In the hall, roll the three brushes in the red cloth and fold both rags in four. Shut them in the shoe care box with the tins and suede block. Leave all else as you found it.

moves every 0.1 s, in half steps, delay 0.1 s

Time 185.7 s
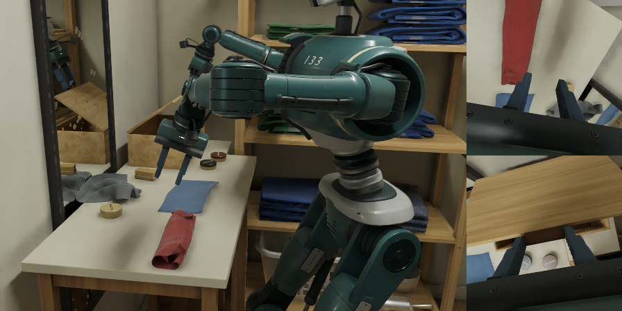C517 R460574678460592506516500599060e551549665 L463597513466594503406466502039e502532440

R492490502
R492490502
R492490502
R492490502
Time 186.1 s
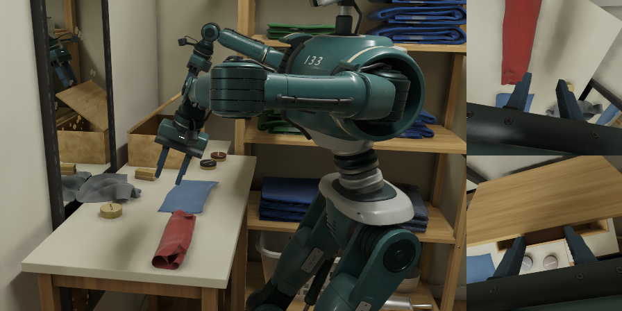C517 R459573679460591506515501599060e549548665 L463597513466594503406466502039e502532440

R492490502
R492490502502500502500
R490490502
R490490500
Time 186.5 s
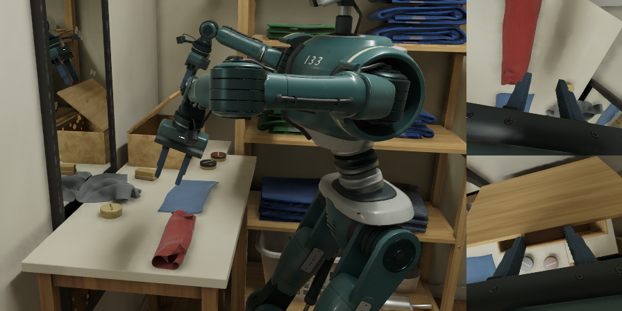C517 R457571679460591506515500599060e548548665 L463597513466594503406466502039e502532440

R490490502500502502500
R492490502
R492490502
R492490500
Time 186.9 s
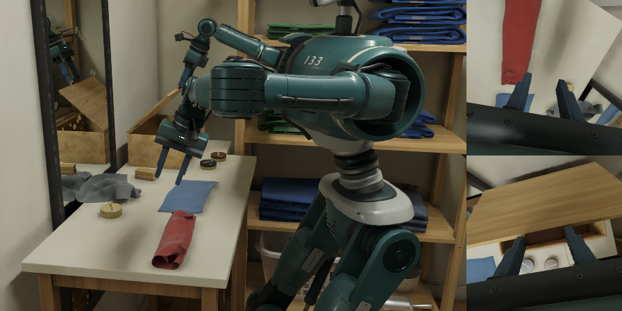C517 R456569679459591506516500599060e546547666 L463597513466594503406466502039e502532440

R490490500500500502500
R490490500
R490490500
R490492500
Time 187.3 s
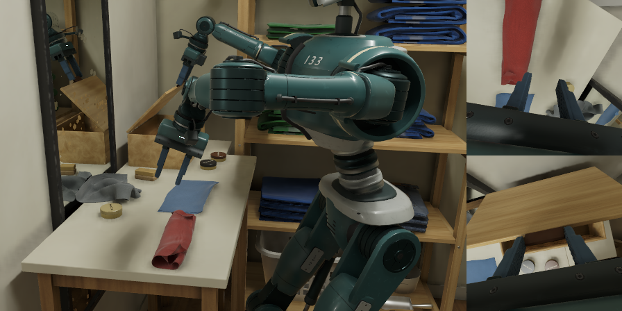C517 R454567680458591506515501599060e544546666 L463597513466594503406466502039e502532440

R490492500
R490492502
R490492500500500502500
R490492500
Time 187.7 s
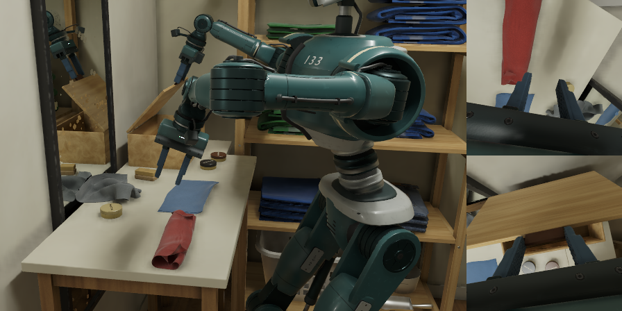C517 R452565680458591506515501599060e542545666 L463597513466594503406466502039e502532440

R490492500
R490492500
R490492500502502502500
R490492500
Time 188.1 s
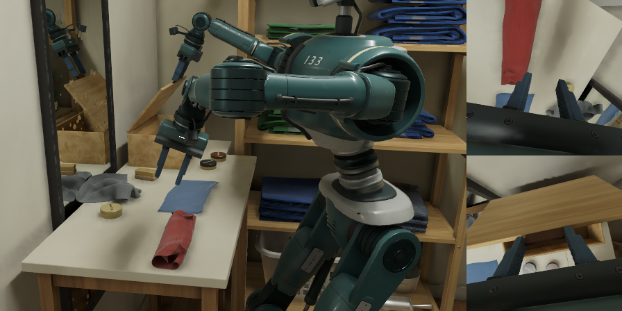C517 R450564680458590506515500599060e540544666 L463597513466594503406466502039e502532440

R490492500500500502500
R488492501
R488492501500500502500
R490492500
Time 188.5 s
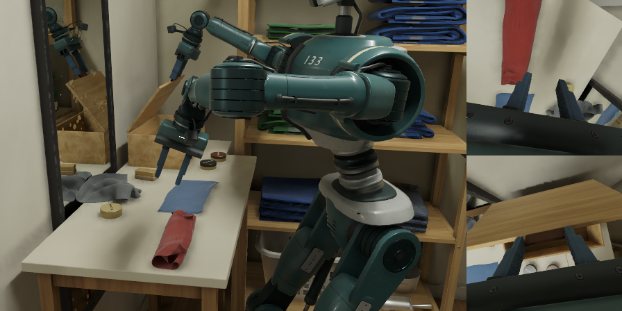C517 R448562681457590507515500599060e538543666 L463597513466594503406466502039e502532440

R490492500
R488492501
R488492501
R490492500
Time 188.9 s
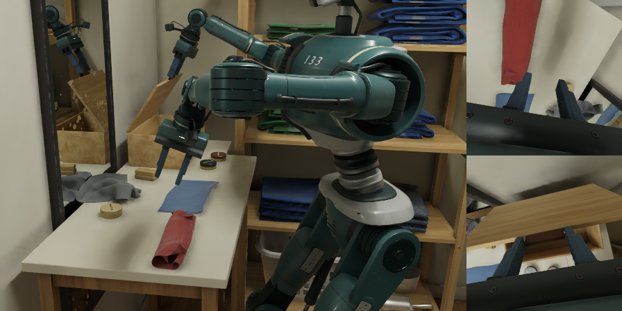C517 R446561681457590507515500599060e535542665 L463597513466594503406466502039e502532440

R490494500500500502500
R490494500
R490494500
R492494500
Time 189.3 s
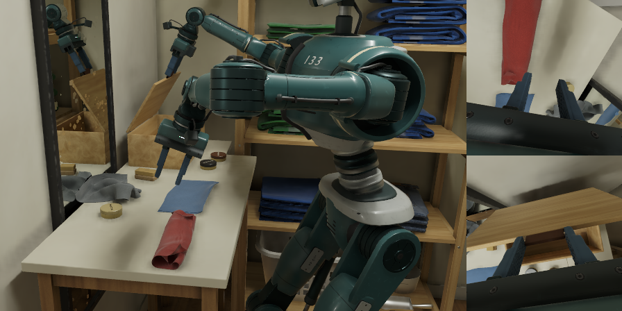C517 R444559681456590507515500599060e534542665 L463597513466594503406466502039e502532440

hold
hold
hold
R496498499
R492496500500502502500
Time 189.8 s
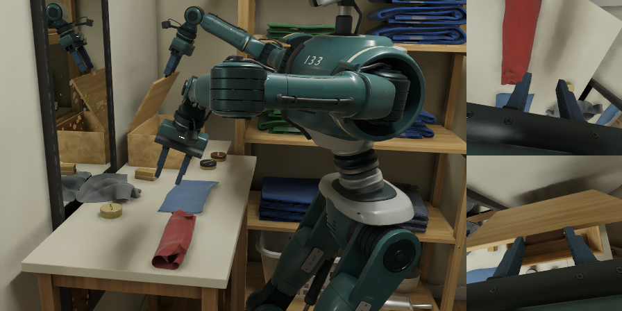C517 R443559681456590507515500599060e533541665 L463597513466594503406466502039e502532440

R490494500
R488494501500500502500
R488496501
R488496501501500504500
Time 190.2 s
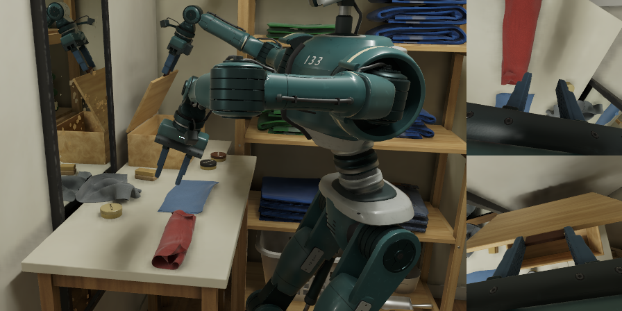C517 R441558682455589507516500599060e531541665 L463597513466594503406466502039e502532440

R486496501
R486496501 L500500500
R486496501
R486498501500500502500
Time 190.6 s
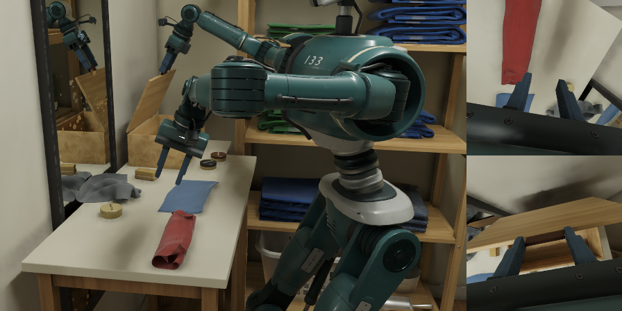C517 R439557682454589507516500599060e529540664 L463597513466594503406466502039e502532440

R487498499
R487498499
R485498499500500502500
R484498499
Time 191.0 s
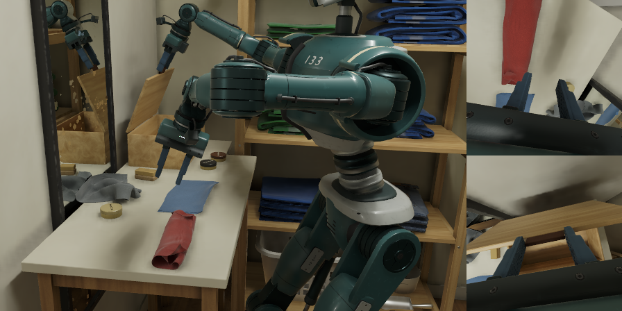C517 R436556682453588507516500599060e528539664 L463597513466594503406466502039e502532440

R485498499
R485500499
R485500499500500502500
R485500499
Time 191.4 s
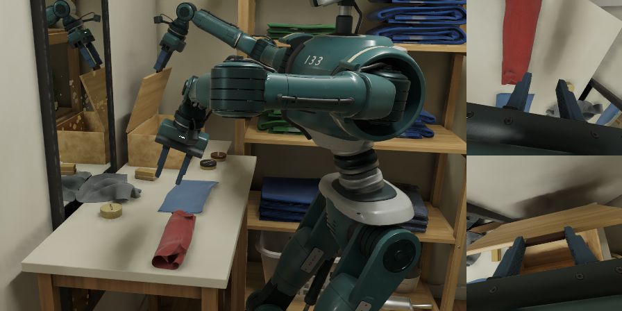C517 R434555683452588508516500599060e525538664 L463597513466594503406466502039e502532440

R485500499
R485500499
R485500499
R485500499
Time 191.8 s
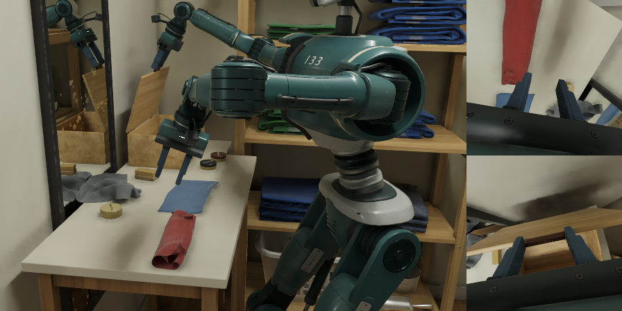C517 R432554683452587508516500599060e523537663 L463597513466594503406466502039e502532440

R485500499
R485500499500498502500
R485500499
R485502499
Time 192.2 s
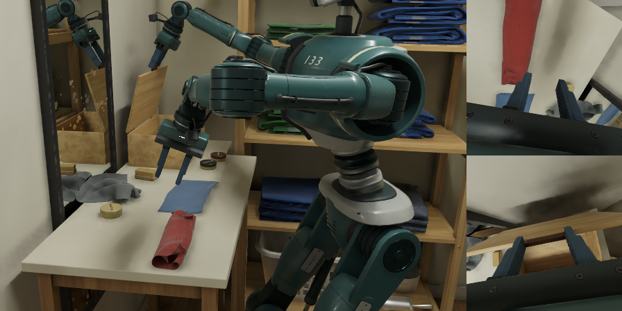C517 R429553684451587508516500599060e521537662 L463597513466594503406466502039e502532440

R485502499500500500500
R485502499
R485502499
R485502499
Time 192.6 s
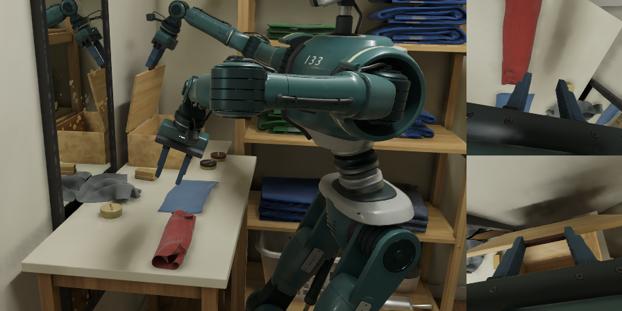C517 R426553684451587508516500599060e519536661 L463597513466594503406466502039e502532440

R485502499
R485502499500500502500
R485502499
R487504499
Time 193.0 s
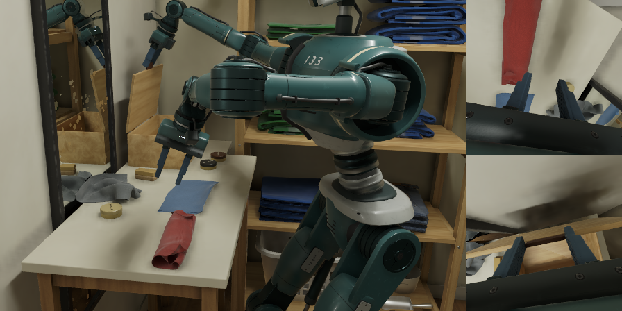C517 R424552685450586509516499599060e517535661 L463597513466594503406466502039e502532440

R485504499
R485504499
R485504499498498500500
R485504499
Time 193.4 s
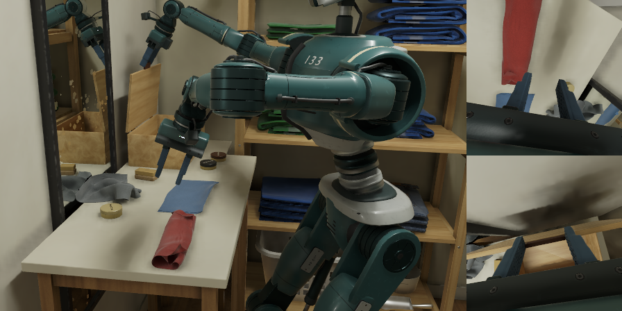C517 R422552685450586509516500599060e514534660 L463597513466594503406466502039e502532440

R485504499
R485504499500500500500
R485504499
R485504499
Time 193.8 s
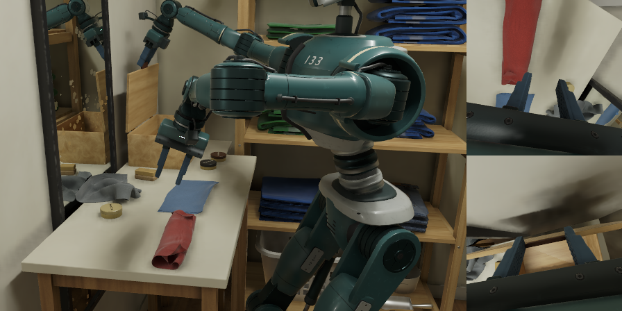C517 R419552685449586509516500599060e512533659 L463597513466594503406466502039e502532440

R485504499e492492493
R485506499e495488495
R485506499500500502500e495494497
R485506499
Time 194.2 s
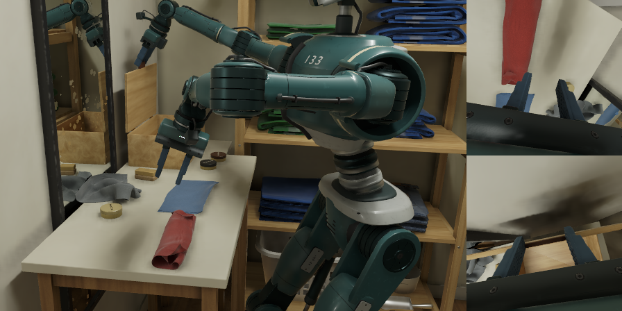C517 R416552686449585509516500599060e510531658 L463597513466594503406466502039e502531440

R485506499
R489504498
hold
R497504497
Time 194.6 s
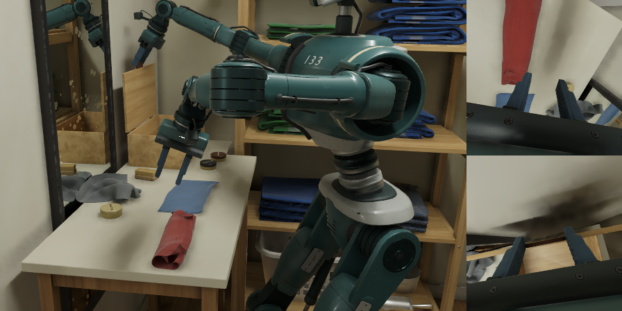C517 R415552686448585509516499599060e508531657 L463597513466594503406466502039e502532440

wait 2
R497506497
R493506497
R491508498498498498500
R489508496
R500500500500500500500
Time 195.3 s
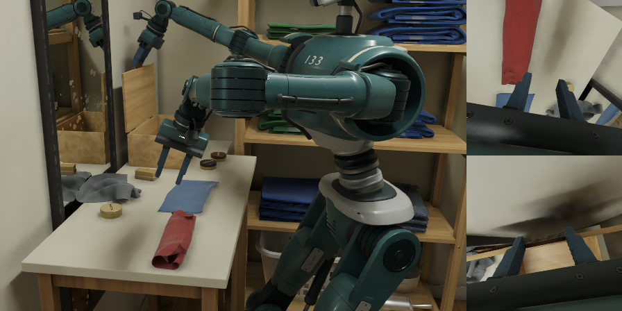C517 R414552686448585508516500599060e507530656 L463597513466594503406466502039e502532440

hold
hold
hold
hold
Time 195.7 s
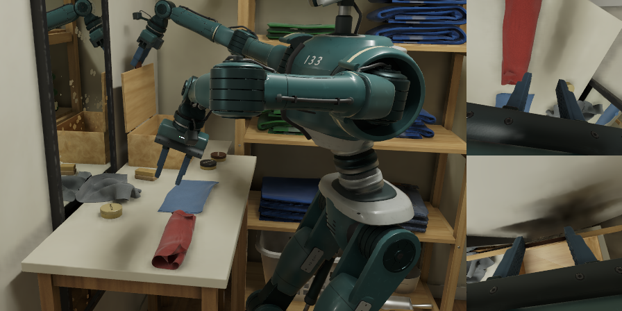C517 R414552686448585508516500599060e508531656 L463597513466594503406466502039e502532440

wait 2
R498500500
R496500501
R492500502
R490500502
R490500502
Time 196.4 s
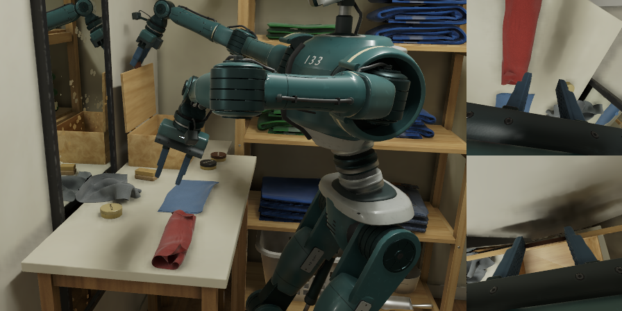C517 R413552686448585508516500599060e506530655 L463597513466594503406466502039e502532440

R490500502
R502498500
hold
hold
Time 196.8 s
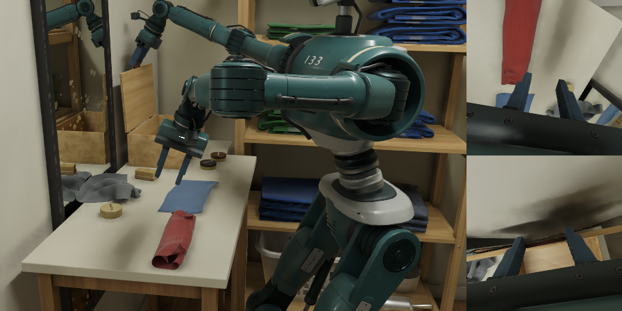C517 R413552686449585508516500599060e506530655 L463597513466594503406466502039e502532440

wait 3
R498500500
R496500501502500500500
R492500502
R488502502
R486502501
